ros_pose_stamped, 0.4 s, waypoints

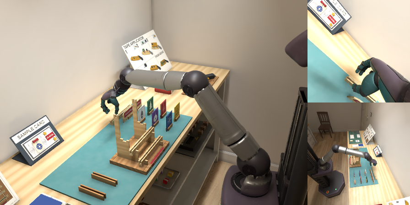R 718 -239 84, -2 -14 -99, 99 -12 0, 32, tips 14 24 125, 23 70 125, 6 71 126, -10 40 66, -22 39 60. Base. Camera 160 902 796, 25 -84 -47, -96 -27 -2
pose: {position: {x: 0.7175, y: -0.2394, z: 0.0841}, orientation: {x: 0.746, y: 0.662, z: -0.053, w: 0.047}}
gripper: {position: 0.0321}
thumb: {thumb_x: 0.0145, thumb_y: 0.0235, thumb_z: 0.1247}
index: {index_x: 0.0234, index_y: 0.0704, index_z: 0.1255}
middle: {middle_x: 0.0065, middle_y: 0.0708, middle_z: 0.1256}
ring: {ring_x: -0.0100, ring_y: 0.0402, ring_z: 0.0661}
little: {little_x: -0.0215, little_y: 0.0392, little_z: 0.0596}
base: {forward: 0.0000, left: 0.0000, turn_left: 0.000}

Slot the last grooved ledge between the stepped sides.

pose: {position: {x: 0.7201, y: -0.2450, z: 0.0290}, orientation: {x: 0.765, y: 0.641, z: -0.055, w: 0.045}}
gripper: {position: 0.0324}
thumb: {thumb_x: 0.0147, thumb_y: 0.0238, thumb_z: 0.1248}
index: {index_x: 0.0233, index_y: 0.0705, index_z: 0.1255}
middle: {middle_x: 0.0064, middle_y: 0.0700, middle_z: 0.1256}
ring: {ring_x: -0.0101, ring_y: 0.0401, ring_z: 0.0661}
little: {little_x: -0.0213, little_y: 0.0393, little_z: 0.0597}
